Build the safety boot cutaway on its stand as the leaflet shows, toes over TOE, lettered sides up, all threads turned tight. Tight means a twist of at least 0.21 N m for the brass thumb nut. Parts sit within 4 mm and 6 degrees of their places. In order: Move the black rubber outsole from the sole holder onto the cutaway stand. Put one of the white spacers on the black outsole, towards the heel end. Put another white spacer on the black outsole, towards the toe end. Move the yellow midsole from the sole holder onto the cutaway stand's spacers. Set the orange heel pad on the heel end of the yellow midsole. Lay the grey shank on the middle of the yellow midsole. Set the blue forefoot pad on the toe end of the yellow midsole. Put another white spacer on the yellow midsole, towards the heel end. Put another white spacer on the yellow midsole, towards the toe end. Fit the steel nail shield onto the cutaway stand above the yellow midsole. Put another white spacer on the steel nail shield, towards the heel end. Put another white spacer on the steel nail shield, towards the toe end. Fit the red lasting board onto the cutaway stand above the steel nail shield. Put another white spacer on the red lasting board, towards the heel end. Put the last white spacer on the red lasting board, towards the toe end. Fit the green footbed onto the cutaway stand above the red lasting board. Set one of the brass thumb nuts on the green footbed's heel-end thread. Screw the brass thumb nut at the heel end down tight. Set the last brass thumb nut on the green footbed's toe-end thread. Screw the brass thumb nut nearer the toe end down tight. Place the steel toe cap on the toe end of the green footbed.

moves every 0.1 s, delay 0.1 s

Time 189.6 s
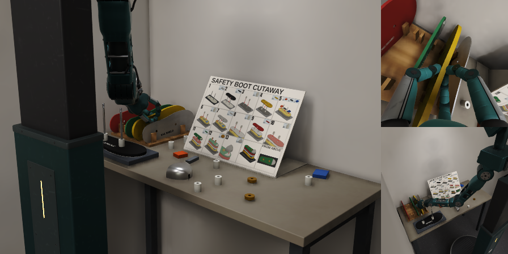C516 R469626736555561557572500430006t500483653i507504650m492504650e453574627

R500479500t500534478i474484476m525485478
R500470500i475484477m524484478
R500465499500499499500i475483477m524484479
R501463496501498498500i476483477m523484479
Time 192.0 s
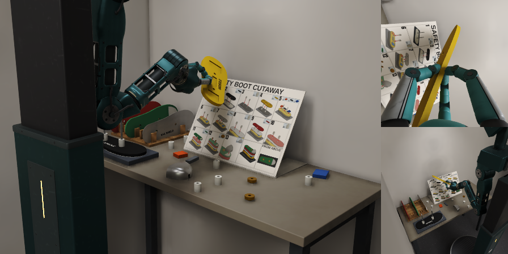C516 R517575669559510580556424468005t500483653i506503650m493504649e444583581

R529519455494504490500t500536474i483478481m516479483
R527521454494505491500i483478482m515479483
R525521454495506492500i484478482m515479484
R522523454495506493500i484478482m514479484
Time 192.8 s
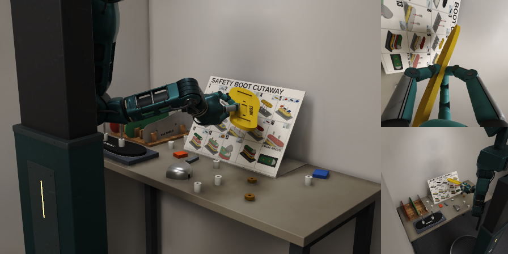C516 R539592629571506570530407477005t500483652i506504650m493504649e438582588

R512525452497510496500i486477483m512478485
R509526452497510496500t500537473i487477484m512478485
R507526452496511496500i487477484m512478486
R506526452496512496500i487477484m511478486
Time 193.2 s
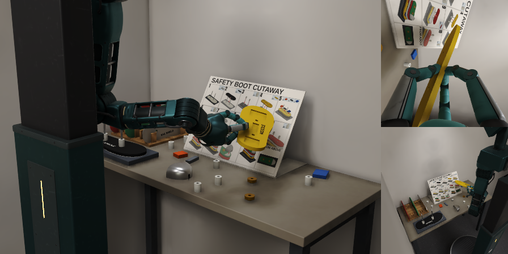C516 R544602609579504561522405478005t500483652i506504650m493504649e440582593

R504526452496512497500i487477484m511478486
R502527452496513497500i487477484m511478486
R500527452495513497500i487477485m511478486
R497528453495514497500i487477485m511478486
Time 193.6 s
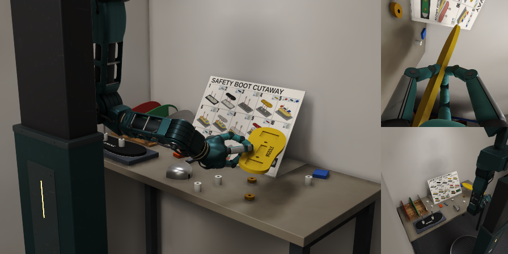C516 R546611591587503549514403480005t500483652i506504650m493504649e444582595

R496528453494515497500i487477485m511478486
R496528454493516497500i487477484m511478486
R496528455492516497500t500537472i487477484m511478486
R496529457491516498500i487477484m511478486
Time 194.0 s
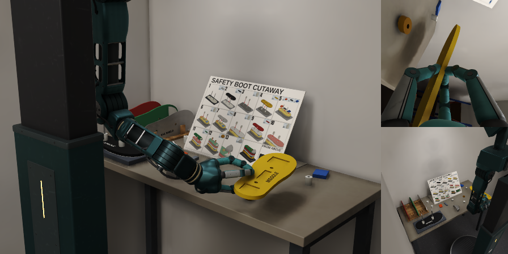C516 R545624569596501528505401487005t500483652i506504650m493504649e447583595

R498528461491515498500i487477484m511478486
R500524473493511498500i487477485m511478487
R501519485495507499500i487477485m511478487
R501512494i487477485m511478487
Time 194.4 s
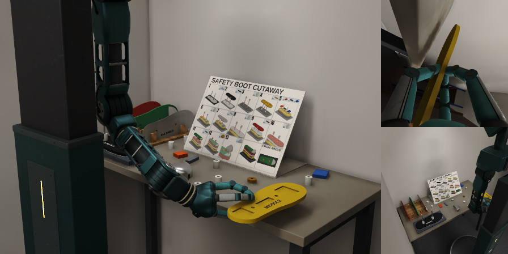C516 R544636553600500509500400498005t500483652i506504650m493504649e451583591

Ri487477485m511478486
R500501500t500538472i488477485m511478486
Ri488477485m511478486
Ri488477485m511478487
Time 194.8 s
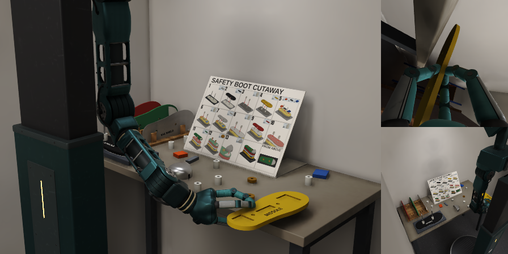C516 R544639551600500506500400500005t500483652i506504650m493504649e452583590

Ri488477485m511478487
Ri488477485m511478487
Ri488477485m511478487
Ri488477485m511478487
Ri488477485m511478487
R500501500i488477485m511478487
R499506500i488477485m511478487
R499512499500499499500i488477485m511478487
R499515499i488477485m511478487
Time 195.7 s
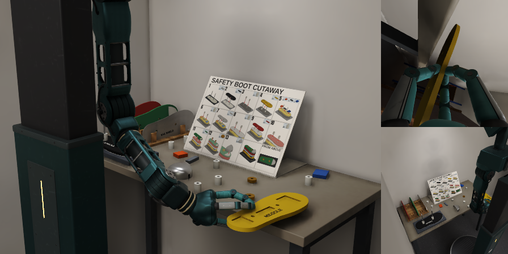C516 R544640551600500506500400500005t500483652i506504650m493504649e453583589

R499514499i488477485m511478487
R499512500i488477485m511478487
R500509500i488477485m511478487
Ri488477485m511478487
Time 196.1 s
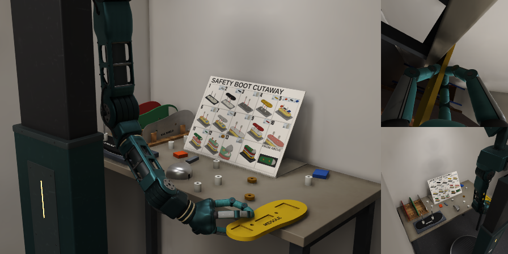C516 R544646551600499507499400500005t500483652i506504650m493504649e456583585

R500502501i488477485m511478487
Ri488477485m511478487
R500500500499500501500i488477485m511478487
Ri488477485m511478487
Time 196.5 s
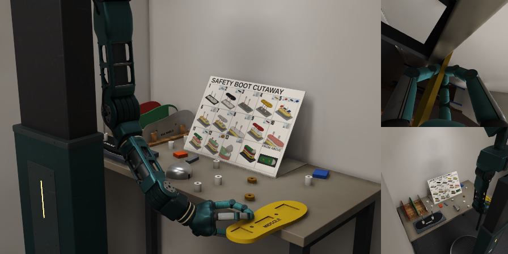C516 R544647551600499507499400500005t500483652i506504650m493504649e457583584

Ri488477485m511478487
Rt500530481i488485489m511486490
Rt500511495i496494497m503494497
Rt500499500i501500500m499500500
Rt500499500i501501500m499501500
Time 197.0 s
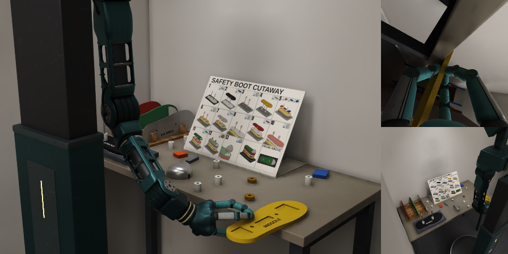C516 R544647551600500507500400500005t500482652i506504650m493504649e457583584

Rt500499500i502501500m498501500
Rt500499499i502501500m498501500
Rt500496499i507504500m493504500
Rt500489499i517510501m486508502
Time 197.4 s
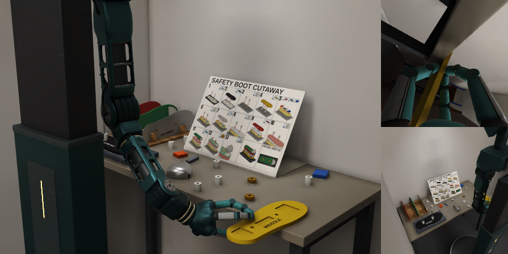C516 R544647551600500507500400501012t500478653i509505650m491505649e457583584

Rt500484500i520512502m482511503
Rt500483500i520512502m480511502
Rt500483500i518510501m481511501
Rt500483501i517510501m482510501
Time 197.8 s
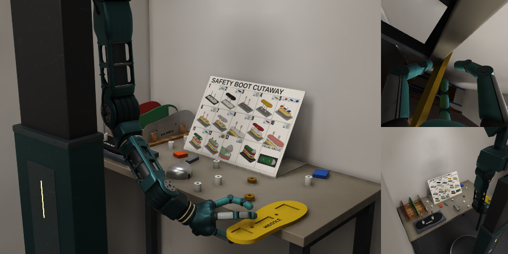C516 R544647551600500507500400501049t500463652i527516652m474515652e457583584

Rt500483500i517510500m483510500
Rt500483500i516509500m483510500
Rt500483500i516509500m484510500
Rt500482500i516509500m484509500
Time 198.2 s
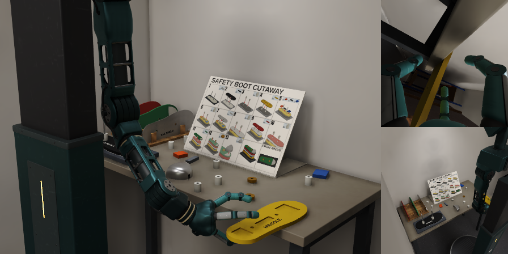C516 R544647551600500507500400501101t500439653i550529653m450529653e457583584

Rt500482500i516509500m484509500
Rt500487500i515509500m485509500
Rt500492500
Rt500496500
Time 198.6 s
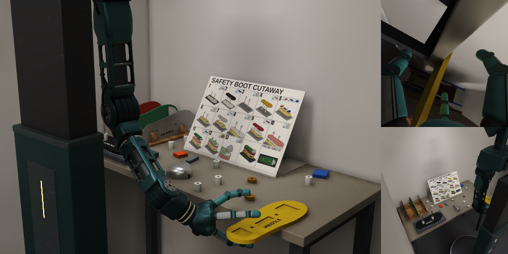C516 R544647551600500507500400501146t500418653i570541653m430541653e457583584

Rt500499500
hold
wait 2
R499500500
R490500502
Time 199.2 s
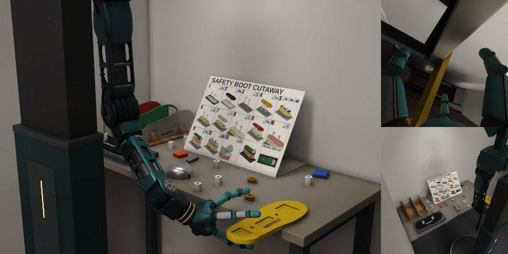C516 R544647551600500507500400501148t500416653i573542653m427542653e457583584

R480500504
R472500505
R471498505
R476492504
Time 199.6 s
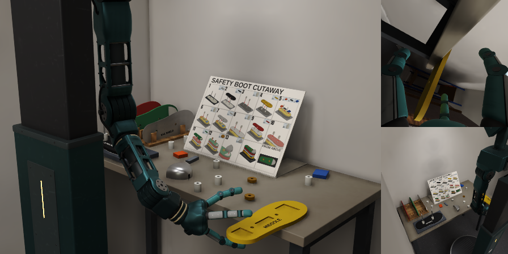C516 R539647552600500507500400501148t500416653i573542653m427542653e454583589

R484485503
R493478502499498500500
R499475502497496501500
R504478502492492504500
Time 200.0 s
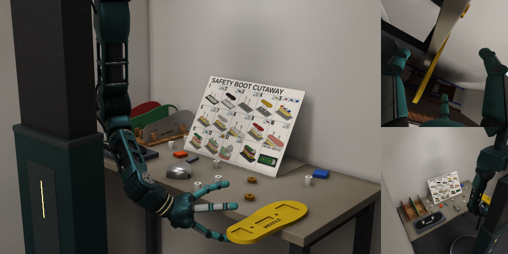C516 R530641554600501508501400501148t500416653i573542653m427542653e450583597

R507485505488488507500
R508490506486485509500
R507494507486485509500
R506496508487485510500
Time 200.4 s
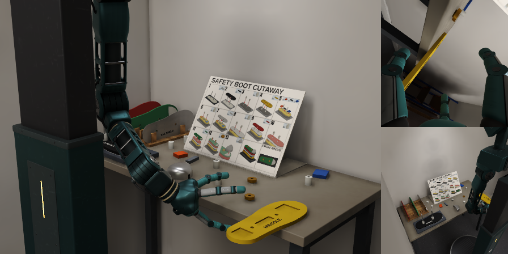C516 R532635556597512522508402516148t500416653i573542653m427542653e448583598

R505497508487485511500
R504498507487486511500
R503500507487486512500
R501501507487487513500
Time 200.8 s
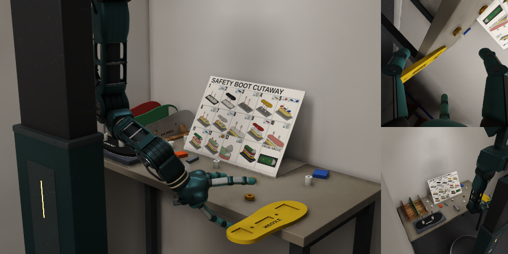C516 R534634559587532537517409537148t500416653i573542653m427542653e448583596

R501500506486488513500
R501500505487488514500
R500500505487489515500
R500500504487491516500
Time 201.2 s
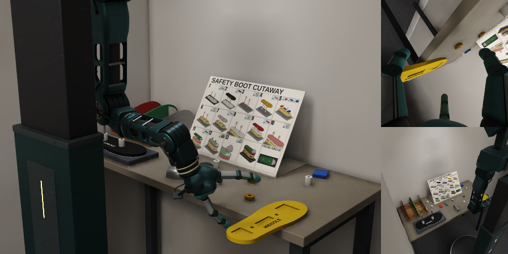C516 R534635562572555543525422557148t500416653i573542653m427542653e449583593

R500500503486492516500
R501499502486494516500
R501499502486495517500
R503498502486497517500
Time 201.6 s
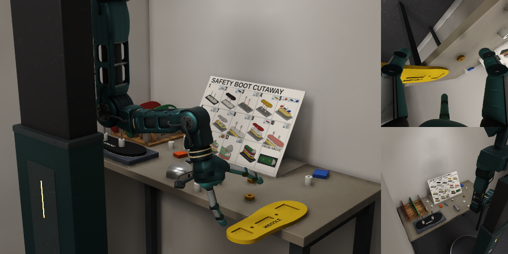C516 R533636563552577538533441574148t500416653i573542653m427542653e452583589

R505498501485498517500
R508498501485500517500
R513497499485501517500
R520497495486500516500
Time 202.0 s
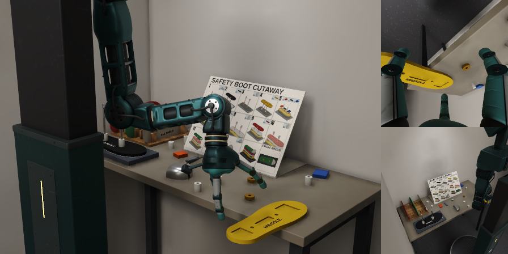C516 R534635563533591523541464584148t500416653i573542653m427542653e461583585

R526497491488498515500
R527497487491497512500
R527497483494496509500
R524498480496495506500
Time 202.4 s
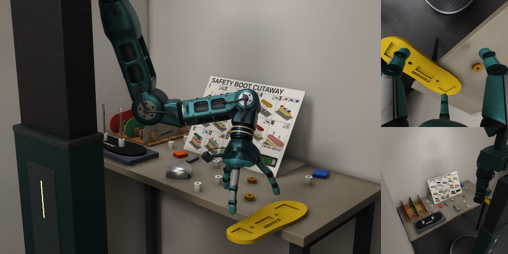C516 R542634560512599505546490588148t500416653i573542653m427542653e480579583

R523498477498495505500
R521499475498494503500
R519501475499494502500
R514505480499495502500
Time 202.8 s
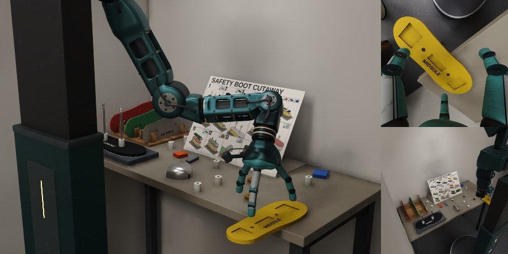C516 R552634550502600500539499592148t500416653i573542653m427542653e493574580

R510507486
R504506492499498500500
hold
R500501500
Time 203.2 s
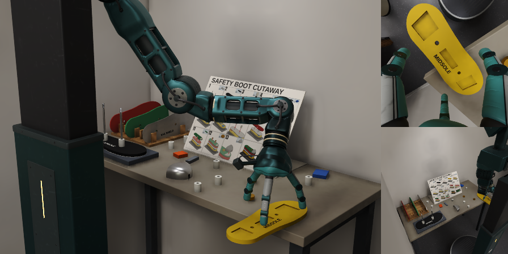C516 R557636544500600500534500594148t500416653i573542653m427542653e499570576

hold
hold
hold
hold
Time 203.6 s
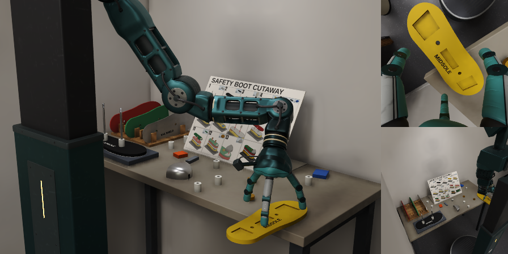C516 R557636544500600499534500594148t500416653i573542653m427542653e499570576

R500506499501500500500
R500513499
R501518499
R501519500
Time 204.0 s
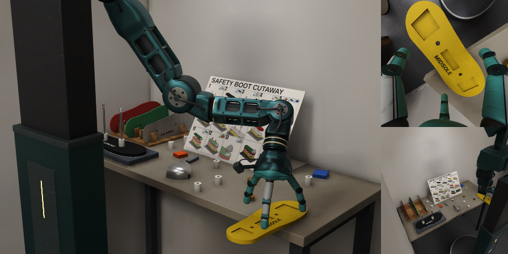C516 R557638544500600500534500594148t500416653i573542653m427542653e500569576

R501517500
R500515500
R499509500
hold
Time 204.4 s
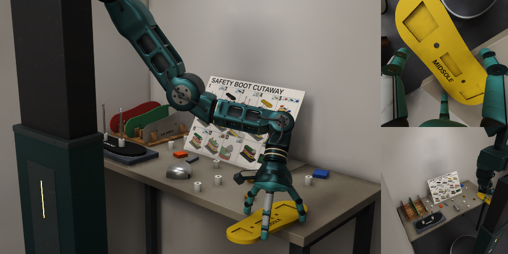C516 R557646543500600500534500594148t500416653i573542653m427542653e502568575

R500500500
hold
Rt500503500i498499500m502499500
Rt500505500i496498500m504498500
hold
Rt500504499i497498499m503498499
Ri497498500m503498500
Rt500503500i496498500m503498500
Rt500503500i496498500m504498500
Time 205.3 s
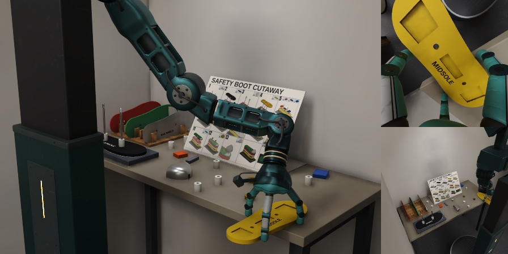C516 R557647543500600500534500594140t500422653i568539653m432539653e502568575

Rt500503500i496498500m504498500
Rt500503500i496498500m504498500
Rt500503500i501500500m501500500
Rt500503500m499500500
Rt500503500
Rt500503500
Rt500503500
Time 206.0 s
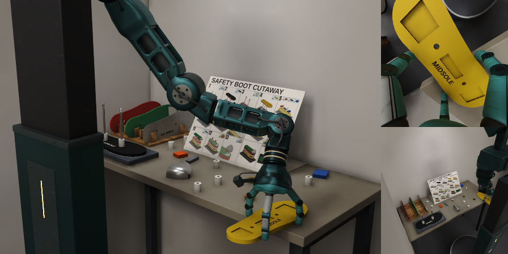C516 R557647543500600500534500594131t500429652i566538652m436537653e502568575

hold
Rt500502500
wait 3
Rt500503501i490495502m509495502
Rt500518502i472484503m528484502
Rt500531499i455474498m544474497
